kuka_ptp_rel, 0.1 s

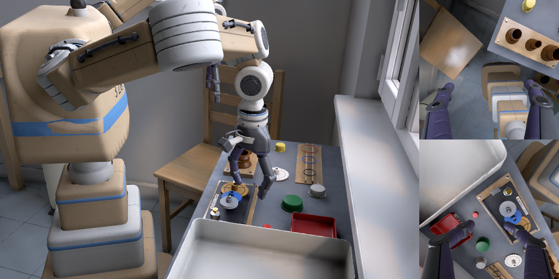R joints 127 46 -124 113 -73 17 35, 376 -334 864, 1 0 -100, -47 88 0, 53, tips 0 -35 146, 0 35 147. L joints 129 12 -113 100 -70 32 -93, 386 135 923, 0 0 -100, 0 -100 0, 126, tips 0 75 146, 0 -74 147. Torso joints 392. Base. Camera 160 -1008 1311, 17 89 -43, 98 -19 0

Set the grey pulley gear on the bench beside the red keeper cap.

R: PTP_REL {A1 -0.83, A2 -0.10, A3 0.55, A4 2.87, A5 0.88, A6 -1.29, A7 -0.54}
R: GRIP(53.4)
